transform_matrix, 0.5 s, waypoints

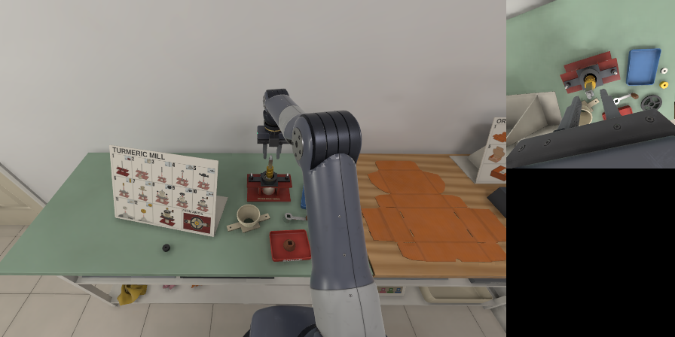R 642 158 225, 1 0 -100, 10 -99 0, 38. Base. Camera 22 163 781, 70 7 -71, 11 -99 0
matrix: 0.995 0.104 0.008 0.642 0.104 -0.995 0.005 0.158 0.008 -0.004 -1.000 0.225; gripper: 0.038
base: 0.000 0.000 0.000

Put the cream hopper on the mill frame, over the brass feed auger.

matrix: 0.976 0.217 0.002 0.579 0.217 -0.976 0.003 0.182 0.002 -0.002 -1.000 0.195; gripper: 0.100
base: 0.000 0.001 0.000
